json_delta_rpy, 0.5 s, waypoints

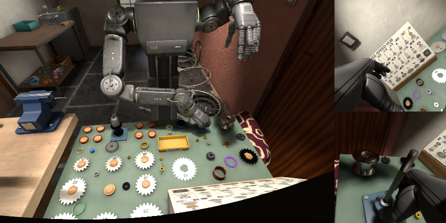R 369 156 842, -24 24 -94, 71 70 0, 21, tips 13 16 105, 12 64 105, 6 37 61, -8 34 52, -18 32 48. L 444 168 1235, 0 0 -100, -100 0 0, 81, tips 13 10 103, 18 -89 104, 3 -90 105, -11 -90 102, -24 -88 86. Base. Camera 886 -87 1404, -74 9 -66, 12 99 0

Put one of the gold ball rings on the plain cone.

{"right": {"position": {"x": 31.2, "y": -160.5, "z": 109.9}, "grip": 0.60, "thumb": {"thumb_x": -0.3, "thumb_y": -18.1, "thumb_z": 0.1}, "index": {"index_x": 0.0, "index_y": 16.9, "index_z": 0.0}, "middle": {"middle_x": 0.0, "middle_y": 0.3, "middle_z": 0.7}, "ring": {"ring_x": 0.0, "ring_y": 0.0, "ring_z": 2.0}, "little": {"little_x": 0.2, "little_y": 0.4, "little_z": 1.1}}, "left": {"position": {"x": -0.1, "y": -0.7, "z": 0.1}}, "base": {"forward": 0.1, "left": 0.0, "turn_left": 0.0}}
